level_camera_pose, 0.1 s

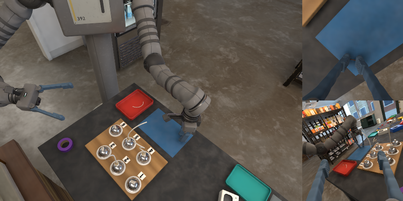R -313 577 450, 100 7 -4, -5 25 -97, 124. L 171 739 391, -1 100 -1, 9 1 100, 14. Camera 756, 3 78 63, 100 -4 0
R422644363600507496495525403124 L543685348499600499509501600014

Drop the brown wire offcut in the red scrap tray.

L547686353500600500495500600015
